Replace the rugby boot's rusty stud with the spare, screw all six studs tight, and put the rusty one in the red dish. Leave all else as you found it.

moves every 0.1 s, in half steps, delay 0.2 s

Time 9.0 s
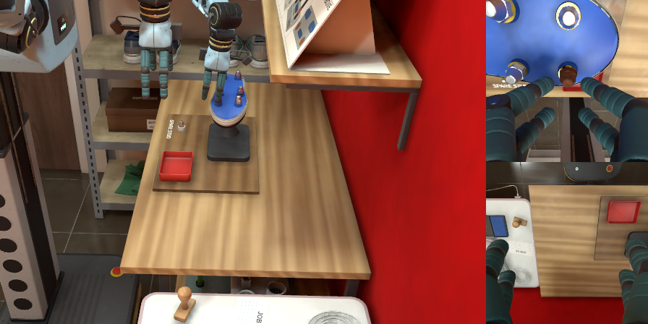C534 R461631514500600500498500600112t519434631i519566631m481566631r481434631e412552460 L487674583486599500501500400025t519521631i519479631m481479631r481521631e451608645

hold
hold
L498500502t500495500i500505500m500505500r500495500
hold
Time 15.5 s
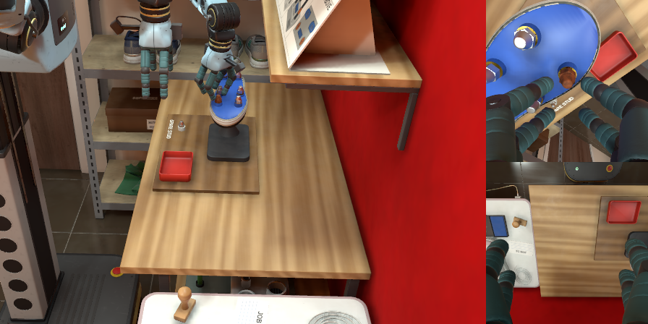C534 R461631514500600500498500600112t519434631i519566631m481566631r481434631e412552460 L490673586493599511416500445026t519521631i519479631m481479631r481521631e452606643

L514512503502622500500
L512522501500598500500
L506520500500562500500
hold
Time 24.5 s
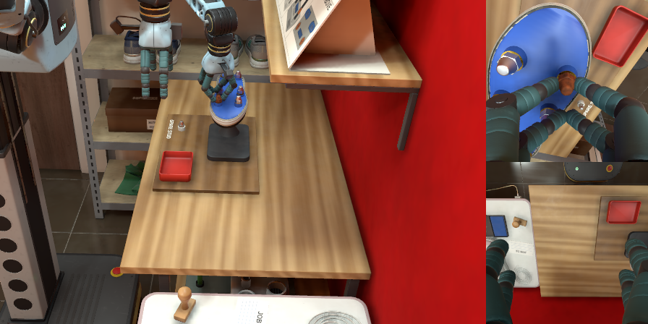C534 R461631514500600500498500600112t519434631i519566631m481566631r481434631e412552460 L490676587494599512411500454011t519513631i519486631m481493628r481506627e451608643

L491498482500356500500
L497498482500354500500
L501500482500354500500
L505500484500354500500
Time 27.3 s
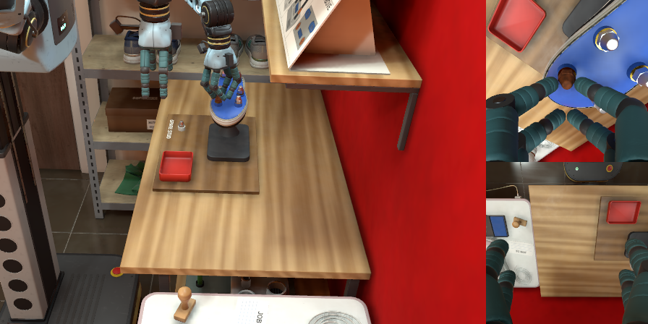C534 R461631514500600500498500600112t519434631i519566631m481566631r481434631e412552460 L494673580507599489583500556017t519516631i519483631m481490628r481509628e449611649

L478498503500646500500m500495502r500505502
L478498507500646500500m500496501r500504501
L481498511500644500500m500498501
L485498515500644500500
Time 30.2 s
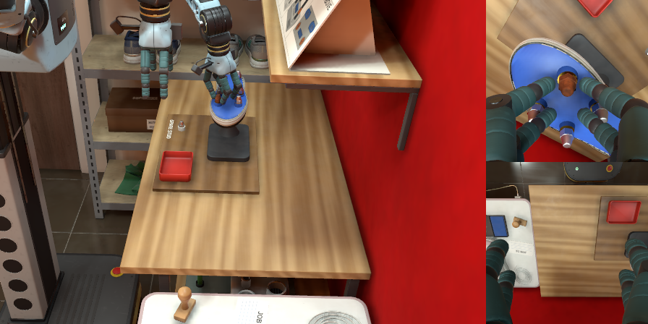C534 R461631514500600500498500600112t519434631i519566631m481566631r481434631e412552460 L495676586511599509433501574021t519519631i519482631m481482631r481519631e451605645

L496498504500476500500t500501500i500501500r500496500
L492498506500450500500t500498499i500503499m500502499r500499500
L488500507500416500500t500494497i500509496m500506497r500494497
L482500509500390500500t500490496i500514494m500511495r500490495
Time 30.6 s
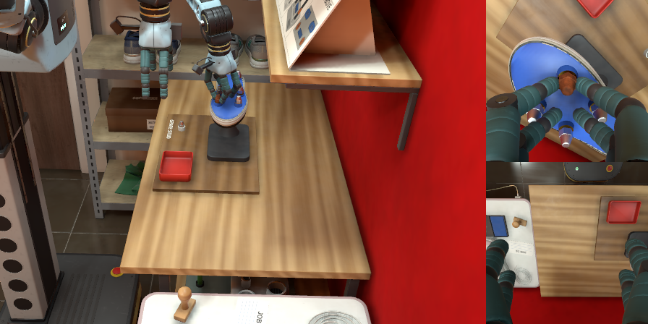C534 R461631514500600500498500600112t519434631i519566631m481566631r481434631e412552460 L495676586510599509430500572014t519515632i519485632m481488631r481514631e451605645

L480500507502372500500t500489496i500515494m500511495r500489495
L478498503502366500500
L480498499500362500500i500515494
L480498495500362500500
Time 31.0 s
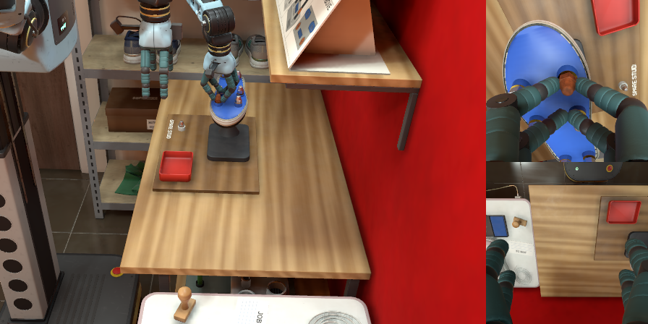C534 R461631514500600500498500600112t519434631i519566631m481566631r481434631e412552460 L493676587503599513402500521012t518514631i519486631m481495628r481507628e451607644

L482498491500362500500
L483498489500364500500
L487498485500364500500
L489498483500362500500
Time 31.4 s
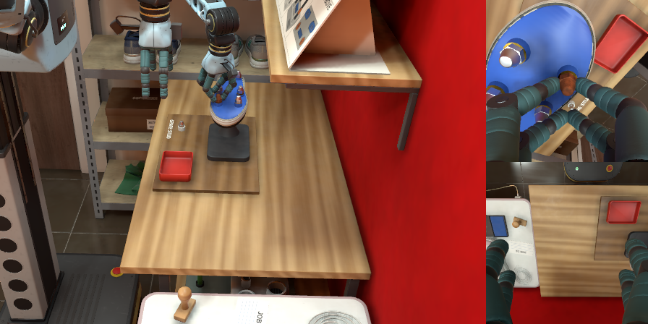C534 R461631514500600500498500600112t519434631i519566631m481566631r481434631e412552460 L489676587492599511418500442012t518514631i519486631m481495628r481507628e451609643

L495498482500362500500
L499498482500362500500e495504512
L503498482500362500500
L505498484500362500500
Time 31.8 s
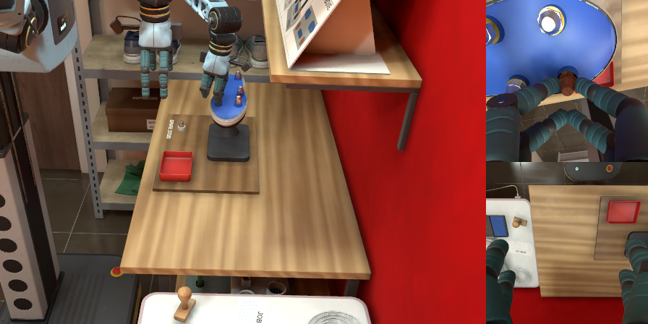C534 R461631514500600500498500600112t519434631i519566631m481566631r481434631e412552460 L488676583486599502487500401012t518514631i519486631m481495628r481507628e451611644

L509498486500362500500
L511498487500364500500
L516498491500364498500
L518498495500364498500
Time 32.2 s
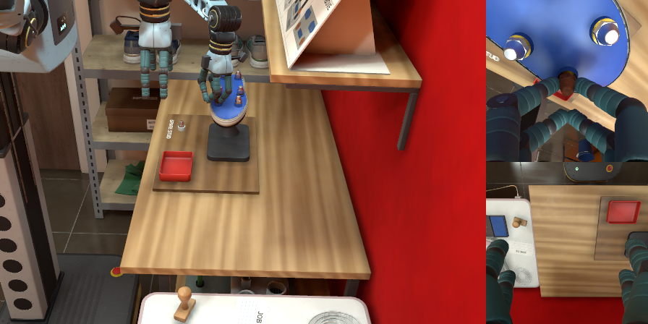C534 R461631514500600500498500600112t519434631i519566631m481566631r481434631e412552460 L489676580489599491564500423012t518514631i519486631m481495628r481507628e450612646

L518498499500362500500
L518498503500362500500
L516500507500362500500
L514498509500362500500
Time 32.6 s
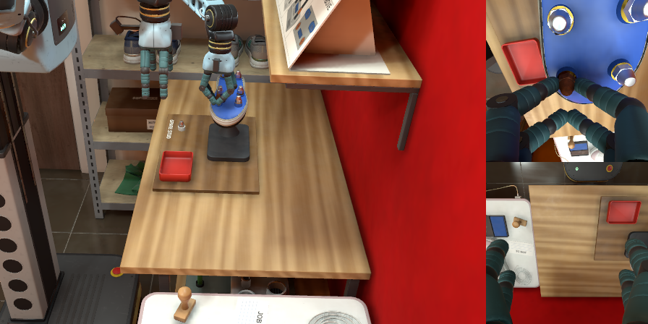C534 R461631514500600500498500600112t519434631i519566631m481566631r481434631e412552460 L492676578499599487600500495012t518514631i519486631m481495628r481507628e449613648

L513498513500362500500
L511498515500366500500
L507498516500382498500
L503498514500404498500
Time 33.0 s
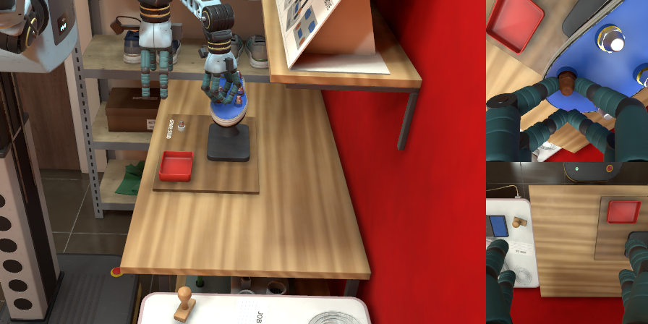C534 R461631514500600500498500600112t519434631i519566631m481566631r481434631e412552460 L495676580509599490571501570012t518514631i519486631m481495628r481507628e448614649

L500498510500440500500
L498498506500470500500
hold
hold
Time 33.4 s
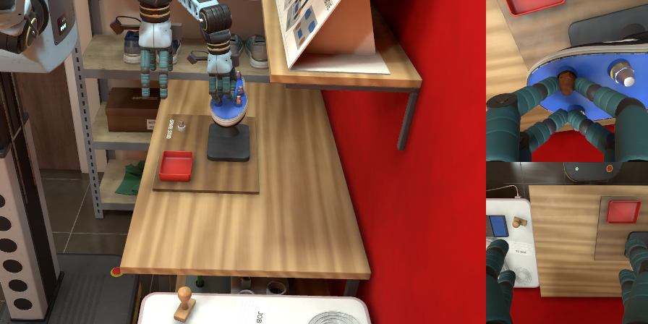C534 R461631514500600500498500600112t519434631i519566631m481566631r481434631e412552460 L496676582513599497519500598012t518514631i519486631m481495628r481507628e448615648

hold
hold
L498488498500526500500t500496499i500508497m500503499r500497499e502486502
L496480494500554500500t500499500i500499500m500499500r500500499
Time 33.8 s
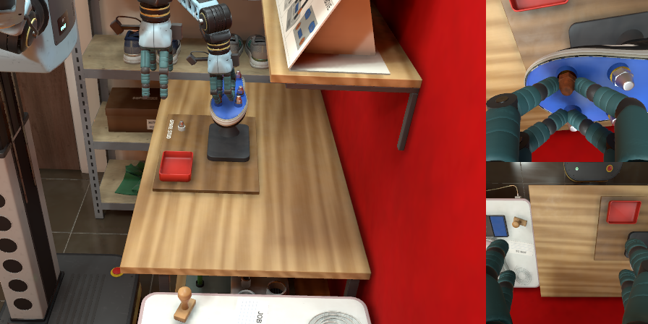C534 R461631514500600500498500600112t519434631i519566631m481566631r481434631e412552460 L497676582514599498515500599012t518514631i519486631m481495628r481507628e448615648

L494478490500590500500t500502500i500498500m500498500r500502500
L487484489500614500500t500504500i500496500m500496500r500504500
L485492487500630500500t500506500i500494500m500491501r500507501
L483496489500636500500t500505500m500489502r500509502
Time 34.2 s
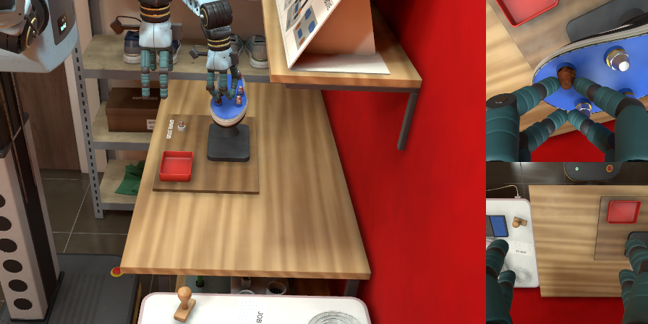C534 R461631514500600500498500600112t519434631i519566631m481566631r481434631e412552460 L496673581512599493548500588014t518515631i519484631m481493628r481509628e448613649

L482498493500636500500m500491502r500508503
L480498495500636500500m500494502r500506502
L480498499500638500500m500496501
L478498503500638500500r500502501
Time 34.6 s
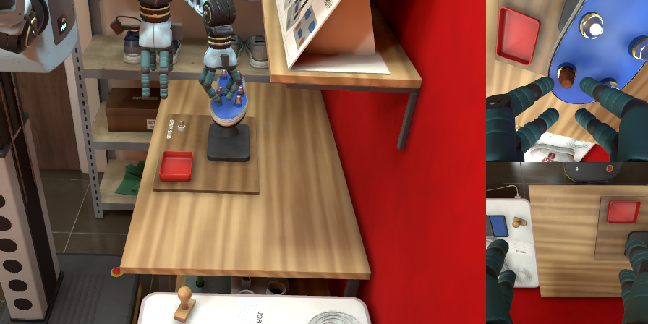C534 R461631514500600500498500600112t519434631i519566631m481566631r481434631e412552460 L493673579503599487597500526025t518520631i519479631m481483630r481517630e448612649

L480500507500638500500r500502501
L481500511500636500500
L485500515498636500500
L487498517498636500500
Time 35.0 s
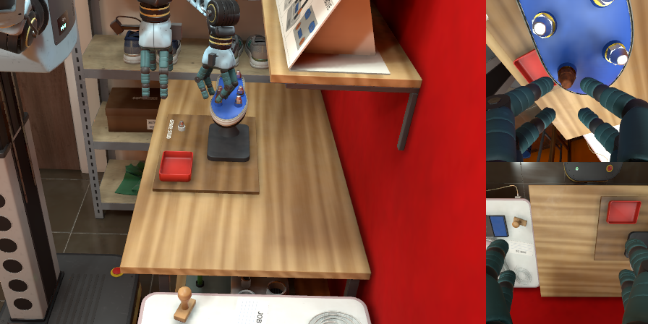C534 R461631514500600500498500600112t519434631i519566631m481566631r481434631e412552460 L490673579492599489584501446025t518521631i519479631m481480631r481520631e449612648

L491498518500638500500
L493498518500638500500
L499498520500638500500
L501498520500636500500
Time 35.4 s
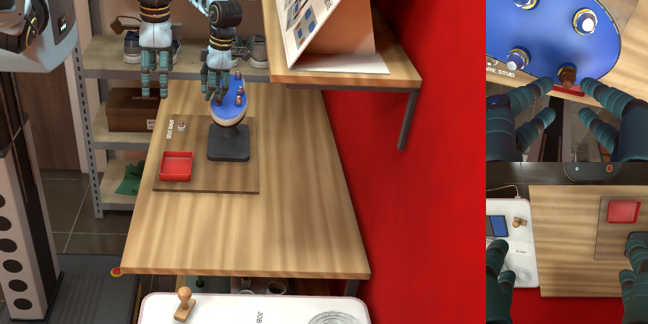C534 R461631514500600500498500600112t519434631i519566631m481566631r481434631e412552460 L488673582487599498518500402025t518521631i519479631m481480631r481521631e450611645

L505498518500636500500
L509500516500638500500
L513500513500638500500
L515498511500638500500
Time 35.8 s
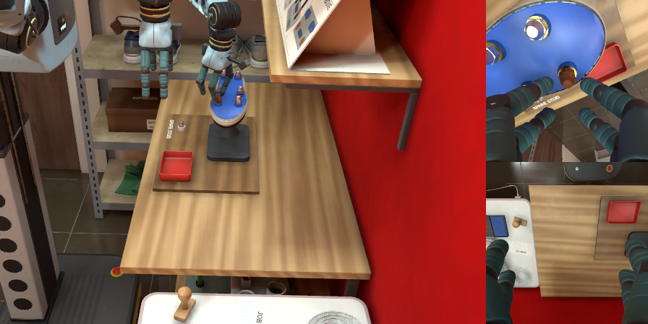C534 R461631514500600500498500600112t519434631i519566631m481566631r481434631e412552460 L489673585489599508440500420025t518521631i519479631m481480631r481521631e451609644

L514498507500636500500
L516498503500636500500
L516498499500636500500
L516502495500634500500
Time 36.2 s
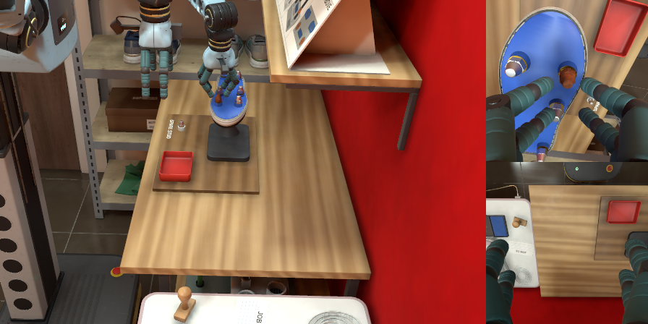C534 R461631514500600500498500600112t519434631i519566631m481566631r481434631e412552460 L492673587499599513401500489025t518521631i519479631m481480631r481521631e451607644

L512512495500616500500
L510522494500594500500
L504520498500558500500
hold
